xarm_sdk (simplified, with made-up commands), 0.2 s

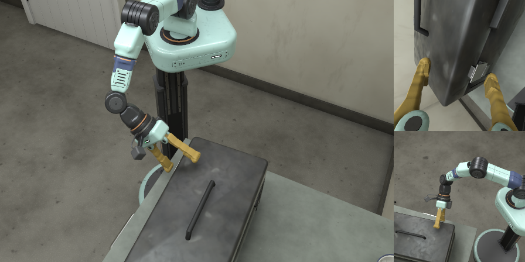R 440 -113 164, 49 55 -67, -44 -51 -74, 100. Camera 1038 -270 1022, -61 20 -77, 31 95 0
arm.set_servo_cartesian([439.9, -113.1, 164.1, -132.1, -0.4, -41.4])
arm.set_gripper_position(850)

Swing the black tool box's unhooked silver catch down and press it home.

arm.set_servo_cartesian([402.9, -106.8, 197.3, -132.2, -0.4, -41.3])
